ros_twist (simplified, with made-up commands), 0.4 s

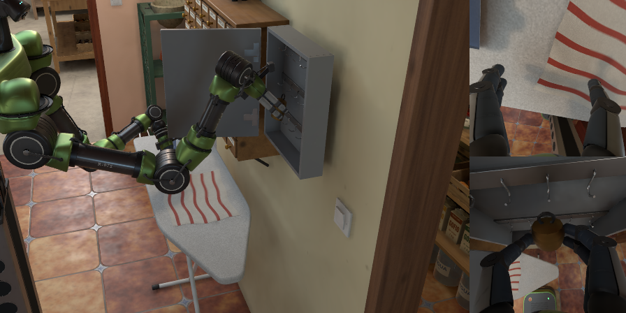R 768 -224 1458, 69 0 -72, 1 -100 1, 45, tips 0 -31 145, 12 31 147, -12 31 147. L 546 402 944, 18 -2 -98, 20 -98 6, 126, tips 0 75 145, 12 -74 147, -12 -74 147. Camera 246 -1487 2075, 26 83 -50, 95 -30 0

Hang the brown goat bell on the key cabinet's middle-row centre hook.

right_twist: {linear: {x: 0.012, y: -0.007, z: 0.011}, angular: {x: -0.02, y: 0.10, z: 0.00}}
right_gripper: {position: 0.030}
right_thumb: {thumb_x: 0.000, thumb_y: 0.000, thumb_z: 0.000}
right_index: {index_x: 0.000, index_y: 0.000, index_z: 0.000}
right_middle: {middle_x: 0.000, middle_y: 0.000, middle_z: 0.000}
left_twist: {linear: {x: 0.000, y: 0.000, z: 0.000}, angular: {x: 0.00, y: 0.00, z: 0.00}}
left_gripper: {position: 0.126}
left_thumb: {thumb_x: 0.000, thumb_y: 0.000, thumb_z: 0.000}
left_index: {index_x: 0.000, index_y: 0.000, index_z: 0.000}
left_middle: {middle_x: 0.000, middle_y: 0.000, middle_z: 0.000}
